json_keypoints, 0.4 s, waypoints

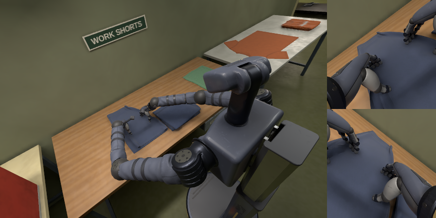R 698 90 150, 1 18 -98, 99 16 4, 75, tips 15 2 125, 21 92 125, 4 92 125, -12 92 121, -28 94 107. L 700 248 150, 0 -17 -98, -98 18 -4, 75, tips 16 -2 124, 21 -92 125, 4 -92 126, -12 -92 122, -27 -91 108. Base. Camera -113 380 1013, 63 -36 -69, -62 -77 -16
{"right": {"points": [696.7, 69.0, 268.1, 651.1, 82.5, 148.1, 744.6, 97.9, 151.8], "thumb": [14.7, 1.8, 124.5], "index": [21.0, 91.7, 125.4], "middle": [4.1, 91.5, 125.0], "ring": [-12.4, 92.0, 121.3], "little": [-27.9, 94.1, 107.4]}, "left": {"points": [699.1, 269.0, 267.8, 652.9, 256.8, 147.9, 746.4, 239.2, 151.4], "thumb": [15.9, -1.6, 124.5], "index": [20.7, -91.9, 125.4], "middle": [4.2, -91.8, 125.8], "ring": [-12.2, -92.1, 122.1], "little": [-27.1, -91.4, 108.4]}, "base": [0.0, 0.0, 0.000]}

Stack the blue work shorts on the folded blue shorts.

{"right": {"points": [696.8, 79.1, 267.1, 650.9, 92.6, 147.2, 745.0, 108.0, 150.9], "thumb": [15.1, 1.4, 124.2], "index": [21.0, 91.8, 125.4], "middle": [4.1, 92.2, 125.6], "ring": [-12.4, 92.1, 121.8], "little": [-27.7, 94.3, 107.7]}, "left": {"points": [699.7, 279.9, 266.8, 653.8, 267.6, 146.9, 746.8, 250.2, 150.5], "thumb": [15.2, -1.7, 124.4], "index": [20.7, -92.0, 125.4], "middle": [4.2, -91.8, 124.8], "ring": [-12.3, -92.3, 122.1], "little": [-27.6, -94.1, 107.3]}}
